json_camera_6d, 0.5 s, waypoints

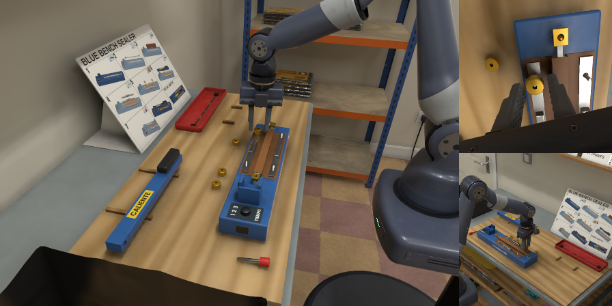R 81 -74 958, -2 84 54, 100 5 -5, 32. Base. Camera 1408, 2 -84 -54
{"arm": {"position": [0.081, -0.074, 0.958], "rotation": [0.072, -0.539, 0.839, 0.997, 0.055, -0.051], "gripper": 0.032}, "base": [0.000, 0.000, 0.000]}

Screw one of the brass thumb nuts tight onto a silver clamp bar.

{"arm": {"position": [0.081, -0.070, 0.960], "rotation": [-0.777, -0.349, 0.523, 0.629, -0.411, 0.660], "gripper": 0.012}, "base": [0.000, 0.000, 0.000]}
